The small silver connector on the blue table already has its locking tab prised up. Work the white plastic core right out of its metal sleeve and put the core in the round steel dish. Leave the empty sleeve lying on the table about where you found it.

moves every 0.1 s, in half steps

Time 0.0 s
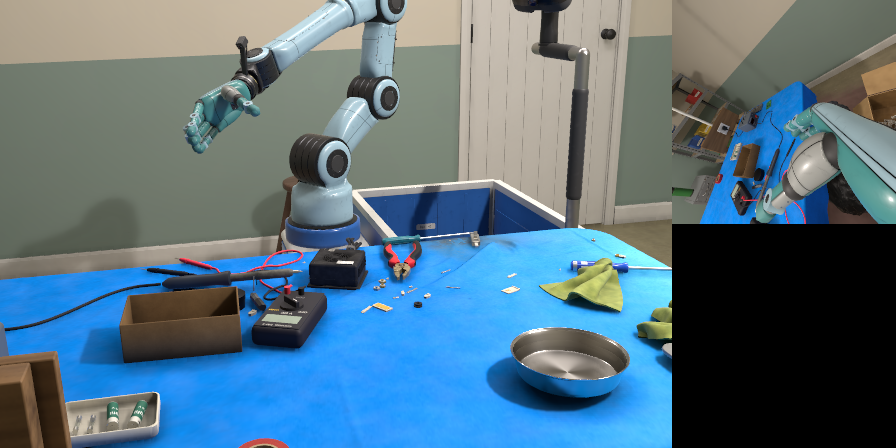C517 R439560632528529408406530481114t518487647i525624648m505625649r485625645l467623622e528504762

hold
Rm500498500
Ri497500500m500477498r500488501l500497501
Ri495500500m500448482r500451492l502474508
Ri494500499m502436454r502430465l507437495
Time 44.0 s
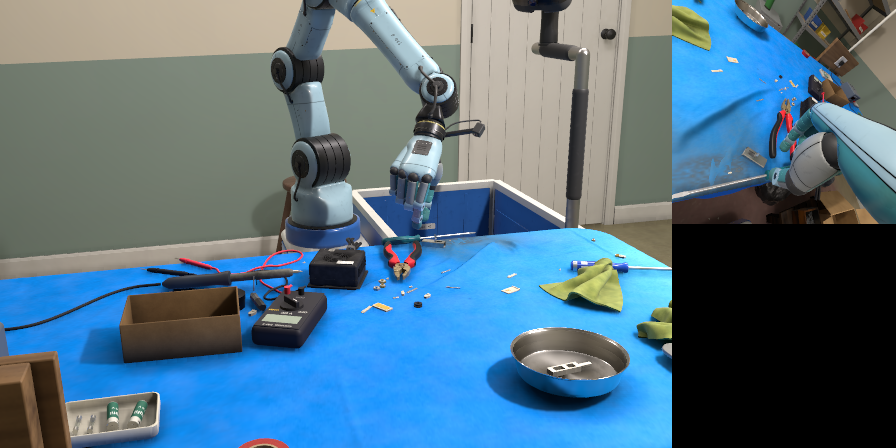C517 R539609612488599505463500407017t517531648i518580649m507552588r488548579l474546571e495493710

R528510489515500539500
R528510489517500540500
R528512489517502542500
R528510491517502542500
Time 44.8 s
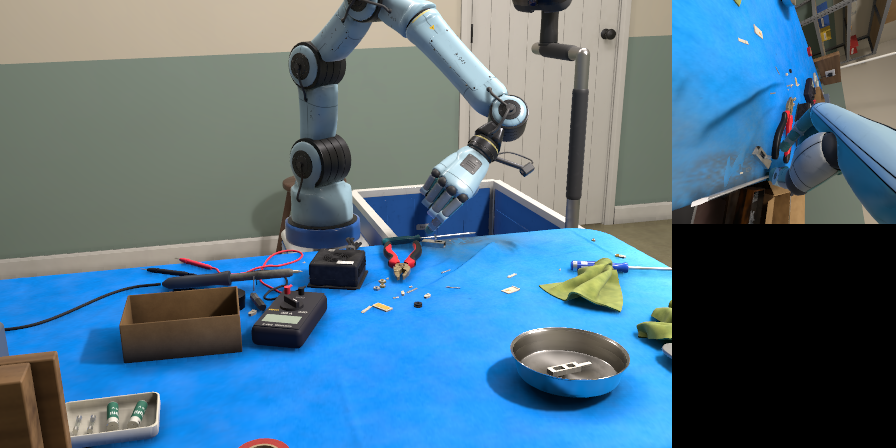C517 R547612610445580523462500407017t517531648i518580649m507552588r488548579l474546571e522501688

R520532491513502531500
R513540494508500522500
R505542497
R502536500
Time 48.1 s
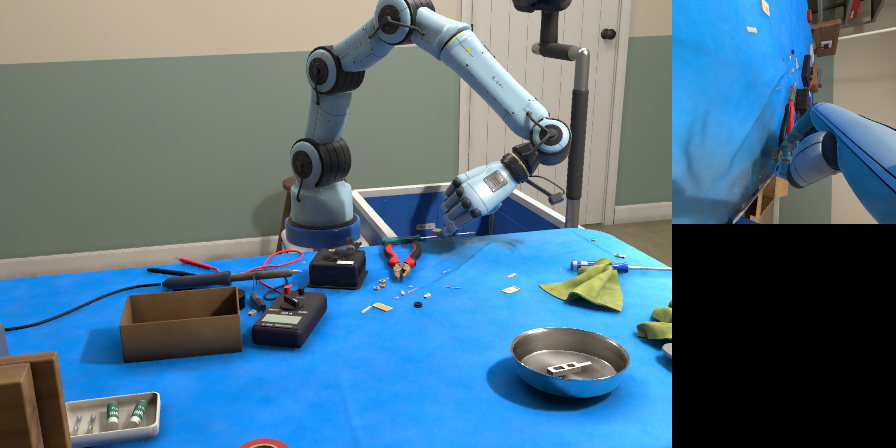C517 R554614609444570545437500423002t518542648i519572650m508552578r488551569l474549562e537513673

R517500497502544500500t501511497i501489497m500501498
R518500499500544500500t501510497m500501498l500501499
R516502499500544500500t501511497i502489497r500500499
R516502499500544500500i502488496m500500499
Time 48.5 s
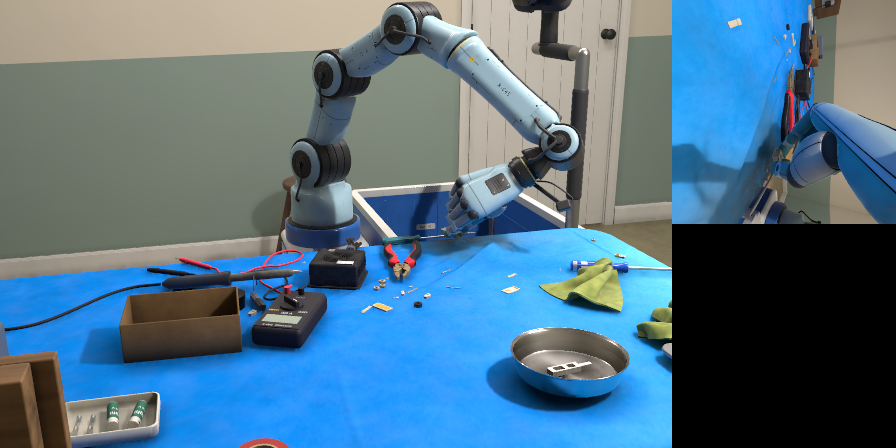C517 R557615609458570558419500441003t518542648i518572650m508554575r488551567l474550561e539518665

R516502499502544500500
R516500499502546500500
R516500499502546500500
R514500500502544500500
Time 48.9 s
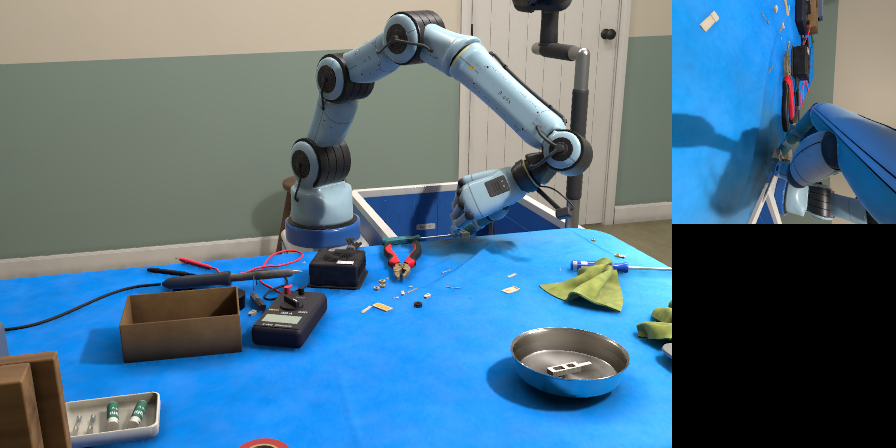C517 R561615609474570567406499465003t518541648i519571649m508554575r488551567l474550561e540522658

R514502500502544500500
R514502500500544500500
R516502501500544500500
R514506502500542498500
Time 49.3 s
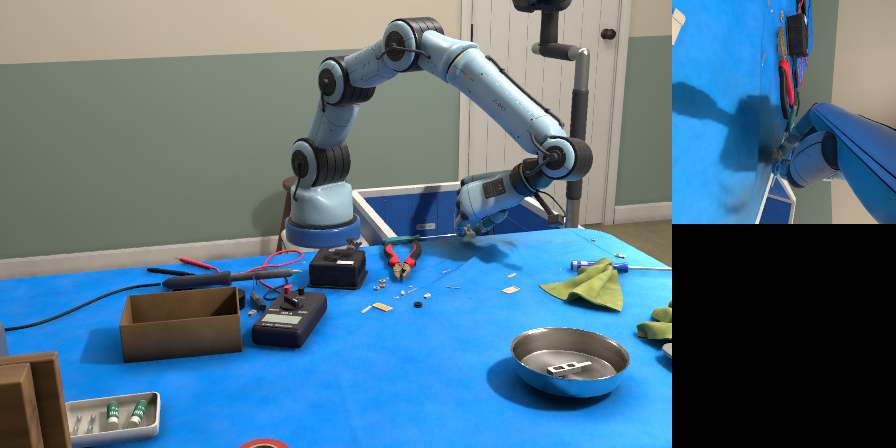C517 R564615610492570571401499490003t518541648i519571649m508554575r488551567l474550561e539526653

R513512504502540498500
R509522506502530498500
R507526507502518500500
R503520507t501506498i501494498
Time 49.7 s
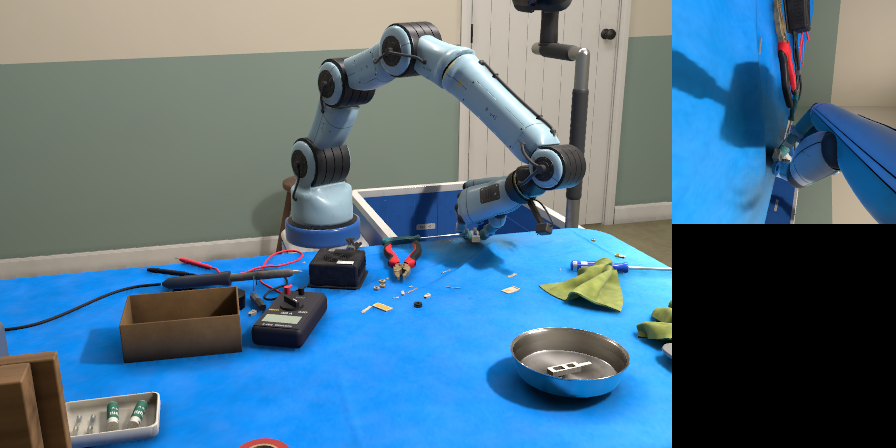C517 R567618611506570572400500509003t518541648i519571649m508554575r488551567l474550561e538528650

R501512504t500501500i500499500
Rt500499500i500501500
R500502500
Rt500499500i500501500
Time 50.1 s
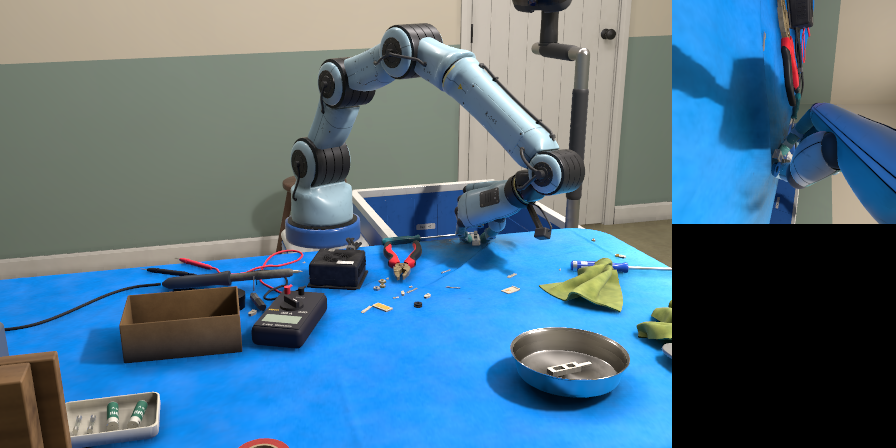C517 R567620611507569572400499510005t517540649i519573650m508554575r488551567l474550561e538528649

Rt500499500i500501500
Rt500495500i499505500m500500501r500500501
Rt501491499i499509499m500501504r500498505l500500503
Rt501491499i499509499m500500506r500499505l501498506
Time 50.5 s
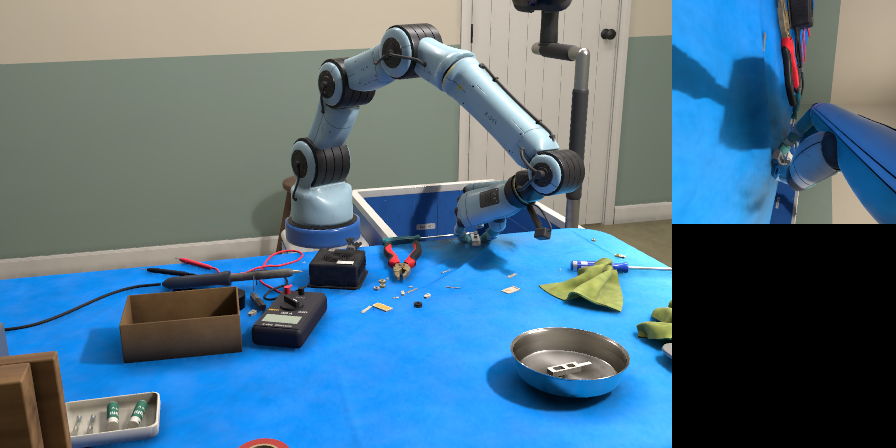C517 R567620611506569572400499510011t517537648i518577649m508554576r488550569l474550562e538528649

Rt502492500i500503500m499498509r500496505l501496505
Ri500499500r500497504l501498505
Ri500497500m500500503r500498504l501498503
Rm500500503l501500502
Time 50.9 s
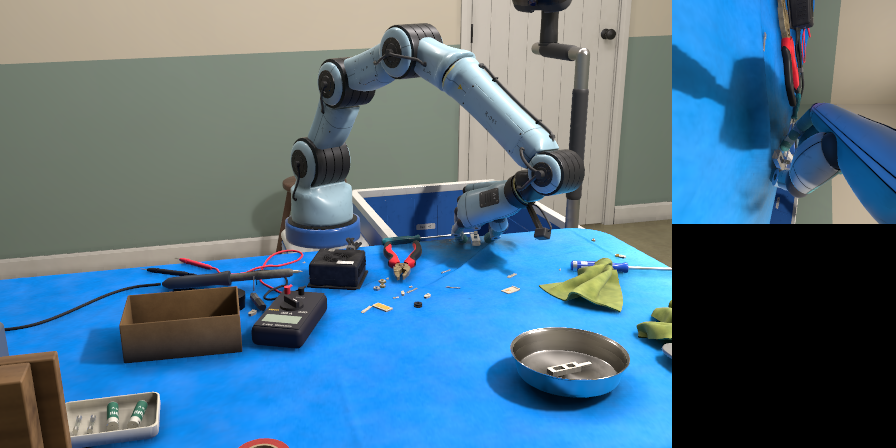C517 R567620611507569572400499510017t517531648i518580649m507552585r488547575l474546568e538528649

Ri500498500r500500502l500500502
Rt502499500m500500503r500501502l500500502
R500500500m500500502
Rt502500500
Rt502500501
Rt502501501
hold
hold
Rt502501500
Rt502502500
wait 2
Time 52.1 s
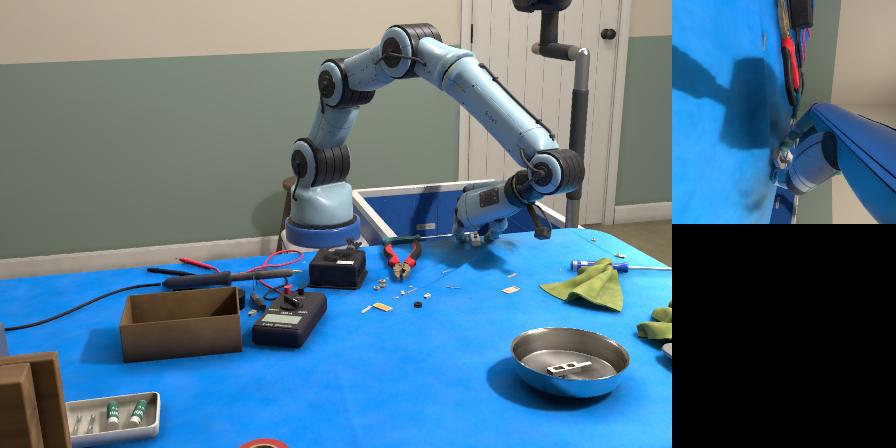C517 R567620611507569572400500510015t518532648i518579649m508551588r488547578l474546571e538528649

R500482502490500500500t502502500
R499462504479500502500t502500500i500502500
R501440506467500502500t502495500i500505500
R503430509461500503500t499491500i500509500
